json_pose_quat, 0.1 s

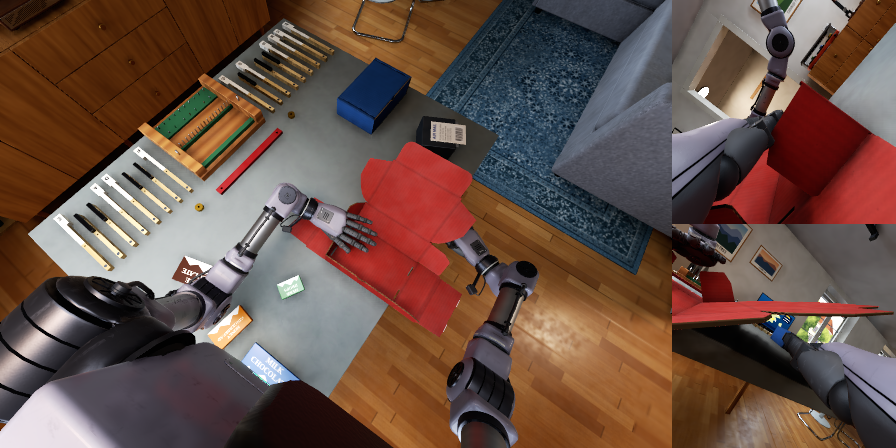R 575 -144 728, 20 54 -82, 40 72 57, 28, tips 55 104 74, 30 141 100, 5 153 102, -20 142 102, -44 122 85. L 403 115 776, 26 -49 -83, 5 87 -50, 29, tips 54 -105 75, 30 -143 97, 5 -153 102, -20 -145 97, -44 -122 85. Base. Camera 205 29 1523, 27 17 -95, 55 -84 0
{"right": {"position": [0.575, -0.144, 0.728], "rotation": [0.033, 0.228, 0.927, 0.297], "gripper": 0.028, "thumb": [0.055, 0.104, 0.074], "index": [0.030, 0.141, 0.100], "middle": [0.005, 0.153, 0.102], "ring": [-0.020, 0.142, 0.102], "little": [-0.044, 0.122, 0.085]}, "left": {"position": [0.403, 0.115, 0.776], "rotation": [0.131, -0.010, 0.957, -0.258], "gripper": 0.029, "thumb": [0.054, -0.105, 0.075], "index": [0.030, -0.143, 0.097], "middle": [0.005, -0.153, 0.102], "ring": [-0.020, -0.145, 0.097], "little": [-0.044, -0.122, 0.085]}, "base": [0.000, 0.000, 0.000]}

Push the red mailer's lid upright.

{"right": {"position": [0.566, -0.132, 0.742], "rotation": [0.023, 0.194, 0.942, 0.273], "index": [0.030, 0.144, 0.096], "ring": [-0.020, 0.145, 0.097]}, "left": {"position": [0.398, 0.114, 0.765], "rotation": [0.146, -0.006, 0.954, -0.263], "gripper": 0.033, "thumb": [0.062, -0.100, 0.075], "index": [0.030, -0.144, 0.097]}}
